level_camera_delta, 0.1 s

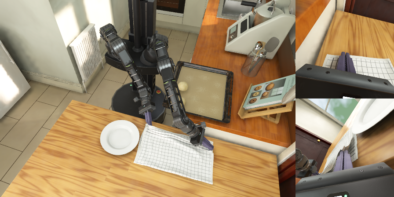R 13 1083 687, 14 18 -97, -72 70 3, 2. L 368 1075 530, 71 64 -28, -36 -1 -93, 2. Camera 1112, 0 77 64, 100 0 0

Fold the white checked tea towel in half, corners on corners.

R500500500500500500498 L496497489500509500502
